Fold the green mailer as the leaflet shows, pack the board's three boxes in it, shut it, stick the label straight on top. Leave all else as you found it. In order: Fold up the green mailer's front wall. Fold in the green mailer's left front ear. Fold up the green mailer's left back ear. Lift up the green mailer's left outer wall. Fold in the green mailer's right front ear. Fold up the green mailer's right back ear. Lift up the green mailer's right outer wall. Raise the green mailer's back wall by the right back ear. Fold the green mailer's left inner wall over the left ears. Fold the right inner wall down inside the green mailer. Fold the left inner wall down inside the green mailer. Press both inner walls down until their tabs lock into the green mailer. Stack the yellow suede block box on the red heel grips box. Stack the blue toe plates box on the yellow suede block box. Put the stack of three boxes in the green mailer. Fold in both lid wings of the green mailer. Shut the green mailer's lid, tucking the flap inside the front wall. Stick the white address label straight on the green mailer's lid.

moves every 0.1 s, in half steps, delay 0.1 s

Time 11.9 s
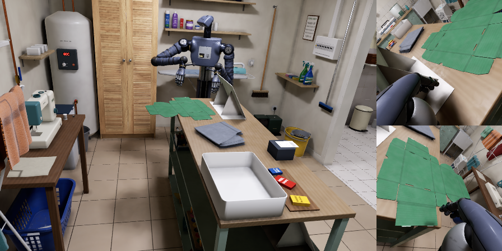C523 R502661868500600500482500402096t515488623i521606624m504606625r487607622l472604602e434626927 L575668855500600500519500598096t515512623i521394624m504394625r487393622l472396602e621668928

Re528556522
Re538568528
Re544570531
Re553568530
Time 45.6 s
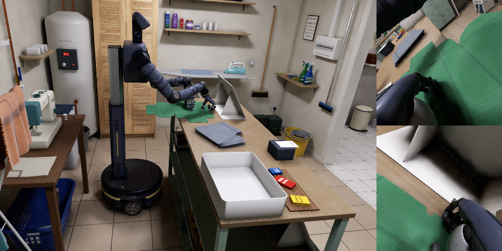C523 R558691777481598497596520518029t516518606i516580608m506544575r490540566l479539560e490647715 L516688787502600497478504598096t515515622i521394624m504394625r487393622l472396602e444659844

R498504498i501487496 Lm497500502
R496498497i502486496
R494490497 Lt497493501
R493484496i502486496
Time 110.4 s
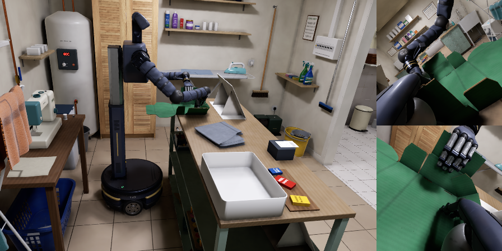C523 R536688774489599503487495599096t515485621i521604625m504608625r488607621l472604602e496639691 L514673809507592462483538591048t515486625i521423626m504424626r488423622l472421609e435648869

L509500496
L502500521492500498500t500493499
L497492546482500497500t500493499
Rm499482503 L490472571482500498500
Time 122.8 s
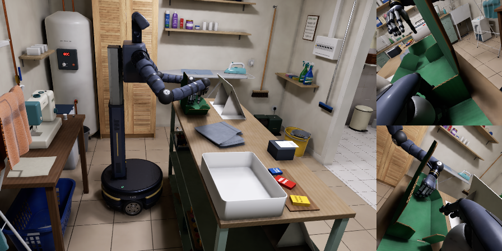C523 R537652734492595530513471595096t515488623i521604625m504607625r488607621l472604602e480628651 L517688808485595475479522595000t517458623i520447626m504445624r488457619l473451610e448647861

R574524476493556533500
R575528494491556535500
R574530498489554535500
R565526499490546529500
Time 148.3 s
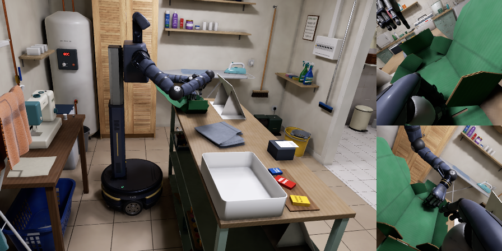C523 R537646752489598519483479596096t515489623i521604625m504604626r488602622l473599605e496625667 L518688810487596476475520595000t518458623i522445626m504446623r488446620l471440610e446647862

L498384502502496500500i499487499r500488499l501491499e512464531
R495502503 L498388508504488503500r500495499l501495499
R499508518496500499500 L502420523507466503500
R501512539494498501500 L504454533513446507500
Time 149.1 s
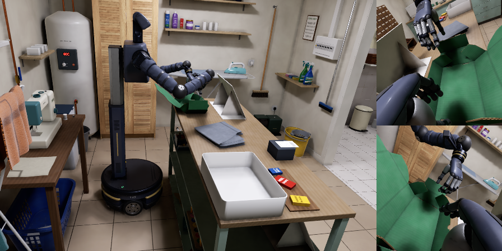C523 R537650765487599510482488598096t515488623i521605625m504606626r488607622l472605602e502625679 L519659819491598484433506574044t515483624i521423626m504423626r487422621l473421609e441638876

R499576569487500502500 L505498536517434507500
R499600536494500501500 L505498536517434507500
R500610512498500500500 L505498536519434508500
R500608502 L506496534517436505500
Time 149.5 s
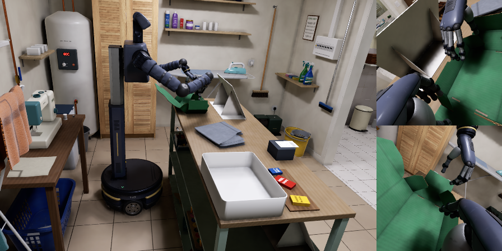C523 R536666780485599500482497598096t515488623i521605625m504606625r488607622l472605602e504629695 L521658828492599492406495533044t515483624i521423626m504423626r487422621l473420609e437636878

R498592498 L505496527513448505500
R498570500 L504498521509464504500
R500552500 L502500511506482503500
R500544500e495508505
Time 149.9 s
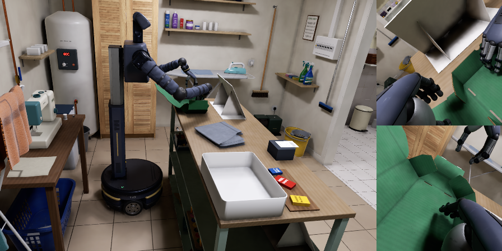C523 R536685780485599500482497598096t515488623i521605625m504606625r488607622l472605602e500636698 L522657834490599498401490494044t515483624i521423626m504423626r487422621l473420609e441637876

R500538498
R497548495
R499550494t499502501m498503501
R500550492
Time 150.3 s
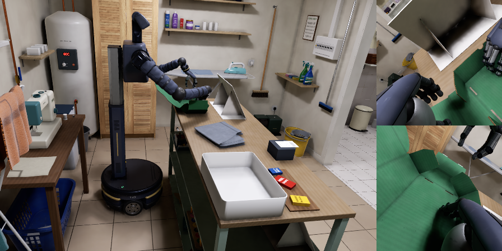C523 R536688782487599503482495598096t516485622i521605625m505603624r488607622l472605602e500636699 L520657834490599499401490491044t515483624i521423626m504423626r487422621l473420609e441637876

Rt498505501m497506501
Rt498505502
Rt497506502m496507502
Rt497507502m496508502
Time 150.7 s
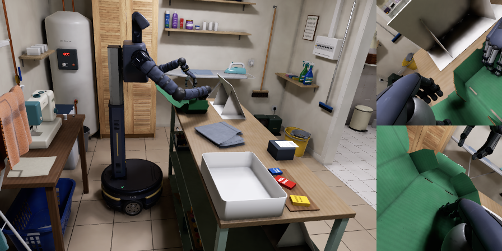C523 R536688782487599503482495598096t516485622i521605625m506603624r488607622l472605602e500636699 L520657834490599499401490491044t515483624i521423626m504423626r487422621l473420609e441637876

Rm495508502 L509504504
Rt497507502m495509502 L511506506
Rm495509501
Rm494509500
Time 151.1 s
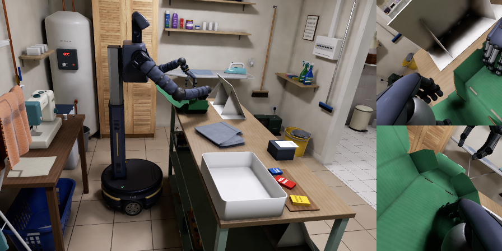C523 R536688781487599503482495598096t516486622i521605625m505604625r488607622l472605602e500636699 L521657834490599499401490491044t515483624i521423626m504423626r487422621l473420609e441637876

Rt496507502m494510500
hold
Rm494510499 L509514504500504500500
Rm494510499 L509530506500512500500
L507550505500522500500
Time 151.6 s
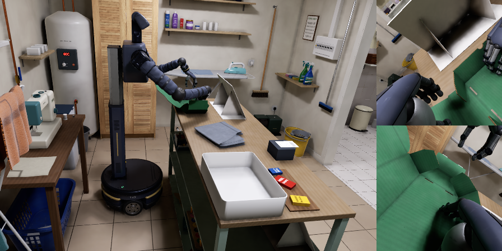C523 R536688781487599503482495598096t516487623i521605625m504608626r488607622l472605602e500637699 L521658834490600499401490493044t515483624i521423626m504423626r487422621l473420609e441637876

Rt496508502 L503570505498532498500
Rm497500501 L502574502499534494500
Rt495510503m498496502 L502562500499526494500
Rt495511503m499494503 L504546493499520496500
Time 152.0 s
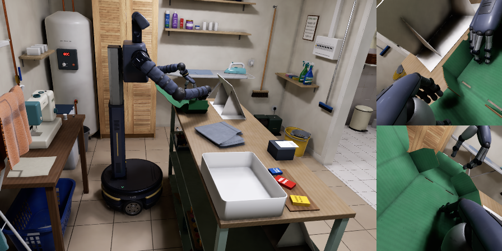C523 R536689782487599502482496598096t516485622i521605625m501615624r488607622l472605602e500636699 L520670835493600501401493513044t515483624i521423626m504423626r487422621l473420609e433639878

Rm500493503 L509534477499516496500
Rt495512503m500491503 L512526462497512495500
Rt494512503m501489503 L512520451497510493500
Rt494513503m501488503 L516516450498510491500
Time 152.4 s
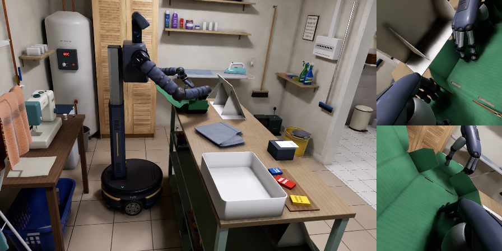C523 R537689782487599502482496598096t516485622i521605625m502615624r488607622l472605602e500636699 L520677830497600501403497526044t515483624i521423626m504423626r487422621l473420609e431641877

Rt494514503m501486503 L524516450496510491500
Rt493515504m501485504 L531516455496508489500
Rt493517504m501483504 L536514464496506487500
Rm501482504 L532512474496504491500
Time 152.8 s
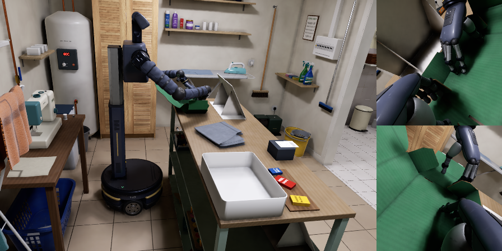C523 R537689782488599502483496598096t516483622i521605625m502614623r488607622l472605602e500636699 L524680820505600499406505532044t515483624i521423626m504423626r487422621l473420609e433645872

Rt493518505m502481504 L523508484497502495500
Rt492519505m502479504 L513498498
Rt492520505m502478504 L498482512500504500500m500499500
Rt492521505m502476504 L489470524498508500500
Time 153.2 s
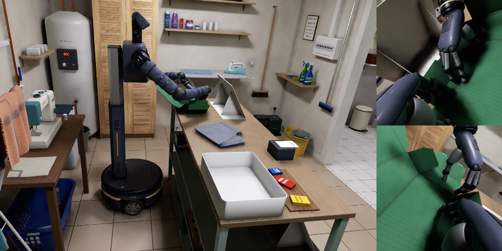C523 R537689782487599502483496598096t517484622i521605625m503614623r488607622l472605602e500637699 L527680816510599497407510534044t515483624i521423626m504424625r487422621l473420609e435647869

Rm502475504 L490464533496516497500
Rt491521505m502473504 L489458545493530493500
Rt491522505m501473504 L484446562490546488500e457440563
Rm501473503 L478448573487554485500e448456547
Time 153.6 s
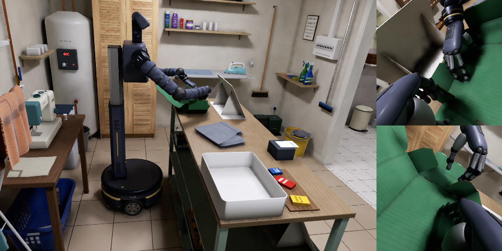C523 R537689782487599503483495598096t516485622i521605625m504611624r488607622l472605602e500637699 L524672822512599493412514546045t515483624i521423626m504423625r487422621l473420609e431639878

Rt491522504m500474503 L476466573480556486500e453482521
Rt491522504 L476484573478556488500e470496508
Rt491523504 L473494574476558487500e489502502
L473502576474560485500
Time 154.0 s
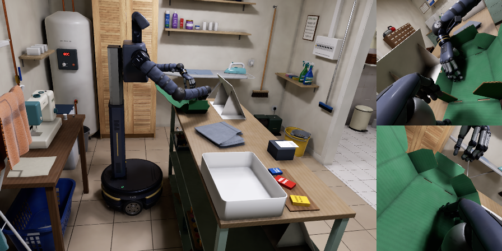C523 R537688782487599503483494598096t515486622i521605625m504603625r488607622l472605602e500637699 L517663836517595475440530574045t515483624i521423626m504423625r487422621l473420609e421633885

Rt492524504m501482503 L472522578471556484500
Rm501483503 L478542573470548486500
Rm500484504 L488554551477528491500
Rt491524503m500485503 L497554526486510497500
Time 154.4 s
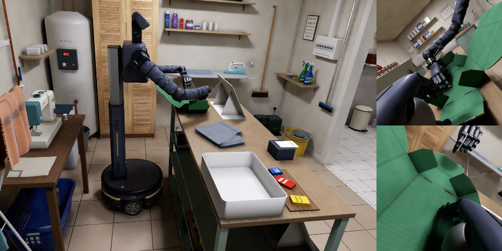C523 R537688782488599503483494598096t515486623i521605625m504602625r488607622l472605602e500637698 L510665851514586450477552582045t515483624i521423626m504423625r487422621l473420609e426636882

L502538511
Rt491524503m500486503
Rm500487503
Rt492523503
